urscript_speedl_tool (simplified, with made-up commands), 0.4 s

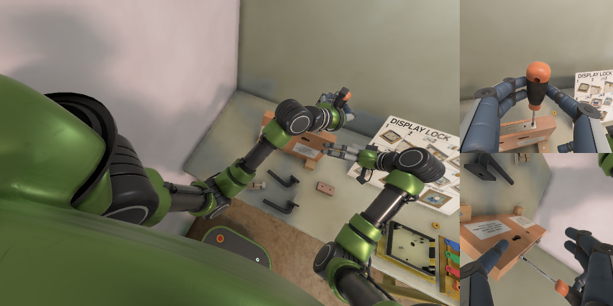R 357 593 331, -78 41 47, -56 -79 -24, 90, tips 0 -54 145, 12 53 147, -12 53 146. L 350 456 431, 60 33 73, 77 2 -64, 25, tips 0 22 144, 12 -21 145, -12 -20 146. Base. Camera 825, 0 88 48, 100 0 0

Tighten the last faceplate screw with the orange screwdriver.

right: speedl(in_tool([-0.001, 0.000, 0.001, 0.00, 0.00, 0.00]), a=5)
right: rq_move(74)
right: set_thumb([0.000, 0.000, 0.000])
right: set_index([0.000, 0.000, 0.000])
right: set_middle([0.000, 0.000, 0.000])
left: speedl(in_tool([0.006, -0.014, -0.001, -1.29, 0.04, 0.45]), a=5)
left: rq_move(235)
left: set_thumb([0.000, 0.000, 0.000])
left: set_index([0.000, 0.000, 0.000])
left: set_middle([0.000, 0.000, 0.000])
set_base([0.000, 0.000, 0.000])
